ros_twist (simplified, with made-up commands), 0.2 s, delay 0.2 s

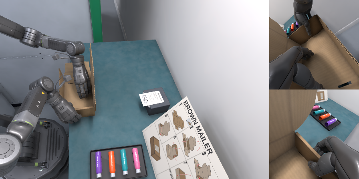R 439 -154 893, 28 20 -94, 43 -90 -6, 4, tips 17 32 123, 21 55 122, 4 48 126, -13 47 122, -27 49 109. L 456 21 884, 0 0 -100, -8 100 0, 96, tips 15 12 123, 21 -106 124, 4 -106 125, -13 -107 121, -28 -103 103. Base. Camera 550 -612 1671, 20 58 -79, 97 -21 9

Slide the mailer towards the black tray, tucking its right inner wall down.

right_twist: {linear: {x: 0.000, y: 0.000, z: 0.000}, angular: {x: 0.00, y: 0.00, z: 0.00}}
right_gripper: {position: 0.008}
right_thumb: {thumb_x: 0.000, thumb_y: -0.012, thumb_z: 0.001}
right_index: {index_x: 0.001, index_y: 0.006, index_z: 0.001}
right_middle: {middle_x: 0.000, middle_y: 0.016, middle_z: 0.000}
right_ring: {ring_x: 0.000, ring_y: 0.010, ring_z: 0.000}
right_little: {little_x: 0.000, little_y: 0.010, little_z: 0.000}
left_twist: {linear: {x: 0.000, y: 0.000, z: 0.000}, angular: {x: 0.00, y: 0.00, z: 0.00}}
left_gripper: {position: 0.096}
left_thumb: {thumb_x: 0.000, thumb_y: 0.000, thumb_z: 0.000}
left_index: {index_x: 0.000, index_y: 0.000, index_z: 0.000}
left_middle: {middle_x: 0.000, middle_y: 0.000, middle_z: 0.000}
left_ring: {ring_x: 0.000, ring_y: 0.000, ring_z: 0.000}
left_little: {little_x: 0.000, little_y: 0.000, little_z: 0.000}
cmd_vel: {linear: {x: 0.000, y: 0.000}, angular: {z: 0.00}}
